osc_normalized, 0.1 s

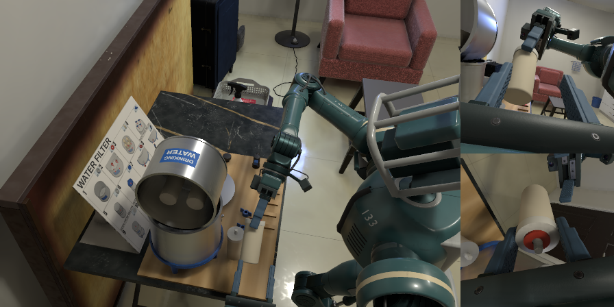R 371 45 1005, 21 76 -61, 0 63 78, 49. L 350 157 985, 2 -94 34, -100 -2 0, 62. Base. Camera 333 682 1836, 12 -72 -69, -98 -20 3

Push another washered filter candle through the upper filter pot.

[-0.033, -0.016, 0.040, 0.134, 0.005, -0.003, 0.29, 0.000, 0.000, 0.000, 0.000, 0.000, 0.000, -0.13, 0.000, 0.000, 0.000]
